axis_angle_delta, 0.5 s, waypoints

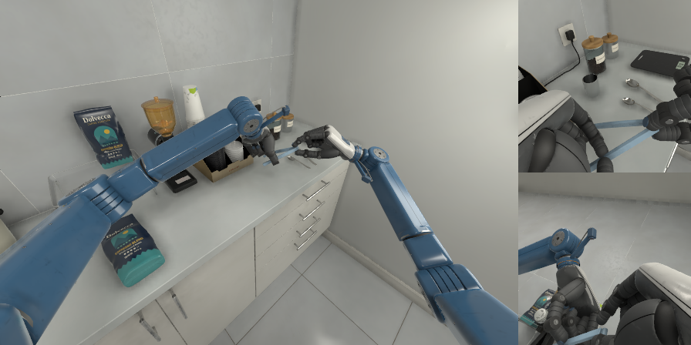R 833 -117 187, 14 92 -37, 8 36 93, 0, tips 21 57 177, 28 95 178, 3 61 105, -14 57 94, -30 56 85. L 818 -29 142, -3 -42 -91, -97 -19 12, 0, tips 25 -56 154, 26 -79 156, 9 -64 89, -14 -61 79, -31 -59 72. Camera 147 3 588, 80 4 -60, 5 -100 0

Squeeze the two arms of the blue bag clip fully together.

right position: 0.0 0.0 0.0; rotation: -0.13 -0.17 0.98 0.9; thumb: 0.2 1.5 -0.7; index: 0.0 -1.5 -0.4; middle: 0.1 -0.1 -0.9; ring: 0.0 0.0 -0.8; little: 0.1 0.1 -0.7
left position: 0.0 0.0 0.0; rotation: 0.89 -0.08 0.45 1.0; thumb: 0.1 -0.5 -0.3; index: 0.1 0.7 -0.4; middle: 0.0 0.0 0.0; ring: 0.0 0.0 0.0; little: 0.1 0.0 0.0
